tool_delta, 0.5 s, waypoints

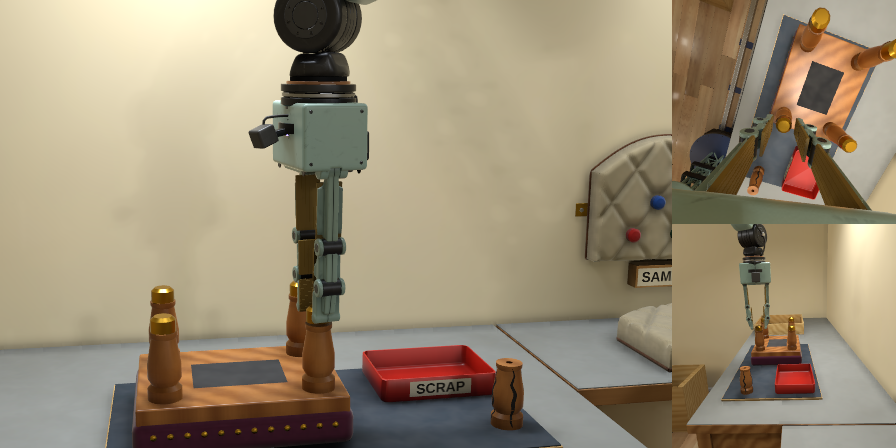R -21 278 1035, 0 100 0, -37 0 93, 43. Base. Camera 1268, 0 18 98, 100 -1 0

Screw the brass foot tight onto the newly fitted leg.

R500500500500500406500
